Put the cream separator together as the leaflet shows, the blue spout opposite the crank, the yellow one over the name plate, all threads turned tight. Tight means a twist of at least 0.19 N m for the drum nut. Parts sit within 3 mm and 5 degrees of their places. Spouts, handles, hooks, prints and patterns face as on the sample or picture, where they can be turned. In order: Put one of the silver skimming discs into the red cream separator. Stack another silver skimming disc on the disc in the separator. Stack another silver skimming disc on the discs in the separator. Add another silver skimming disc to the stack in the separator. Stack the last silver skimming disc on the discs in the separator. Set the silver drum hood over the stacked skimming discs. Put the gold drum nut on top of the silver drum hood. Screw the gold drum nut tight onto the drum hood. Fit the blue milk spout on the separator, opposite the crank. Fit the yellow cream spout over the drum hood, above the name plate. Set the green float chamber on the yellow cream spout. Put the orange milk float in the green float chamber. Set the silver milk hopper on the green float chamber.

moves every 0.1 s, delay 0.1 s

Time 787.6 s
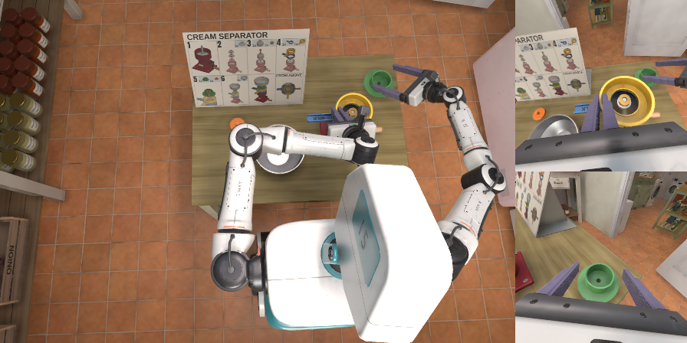C577 R615798407441556558570500571104e652740296 L560760358491570571599501511007e491711315

R496516505500501500460 L500505500500500500511e501495500
R498508503500501500460 L500503499e501496500
R500503501500500500460 L500502499
R500501501500500500460
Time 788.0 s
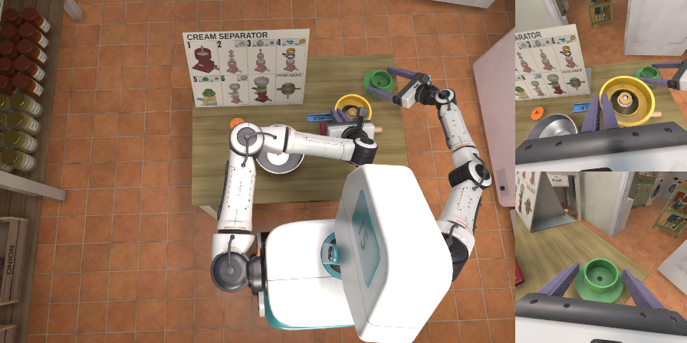C577 R614804409442556559571500570087e648742298 L560762358491570571599501511007e491709315

R500500500500500500460
R500500500500500500490 L500501500
R501500500500500500490
R500500500500500500490
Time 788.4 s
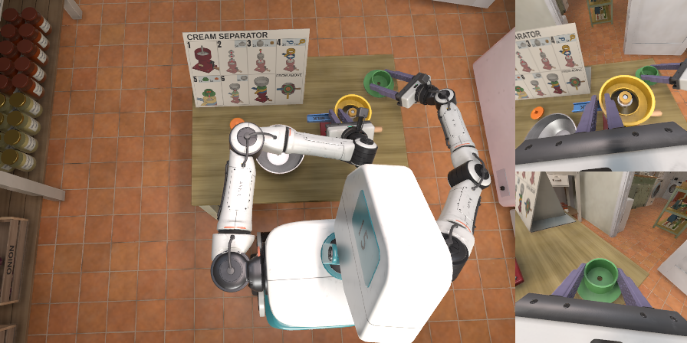C577 R614804409441556559571500571073e648742298 L560763358491570571599501511018e491709315

hold
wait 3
R500491500 L500491500
R500480499 L500481500
R497468496 L500475500
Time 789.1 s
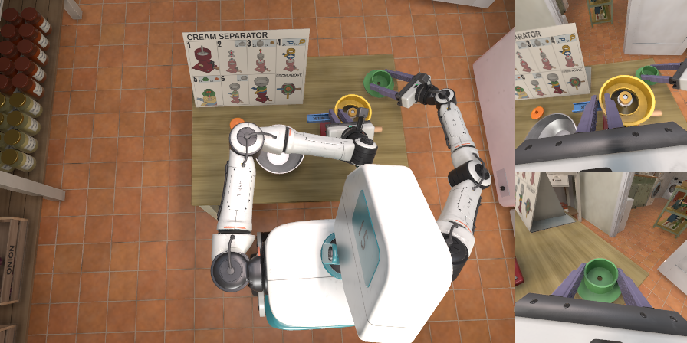C577 R614802409442556559571500570073e651740297 L560760358491570571599501511018e491707315

R493461492 L498473500500500500520
R489456487 L491475501
R486454483 L482481501500502500500
R484454481 L470495502501504500500
